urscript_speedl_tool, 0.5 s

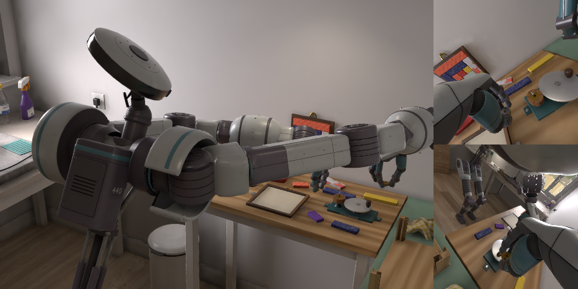R 601 860 1645, 0 100 1, -98 0 17, 13, tips 22 41 153, 34 72 154, 8 77 154. L 383 939 1759, 0 100 0, -52 0 -85, 15, tips 22 -42 153, 33 -76 154, 9 -80 154. Base. Camera 1015, 0 40 92, 100 -1 0

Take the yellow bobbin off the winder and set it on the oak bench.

speedl(in_tool([0.000, 0.000, 0.000, 0.00, 0.00, 0.00]), a=5) # right
rq_move(255) # right
set_thumb([0.000, 0.000, 0.000]) # right
set_index([-0.001, -0.002, -0.002]) # right
set_middle([0.000, 0.000, 0.000]) # right
speedl(in_tool([0.000, -0.001, 0.091, 0.00, 0.00, 0.00]), a=5) # left
rq_move(253) # left
set_thumb([-0.002, 0.002, 0.001]) # left
set_index([0.002, -0.002, 0.001]) # left
set_middle([0.000, -0.002, 0.002]) # left
set_base([0.000, 0.000, 0.000])
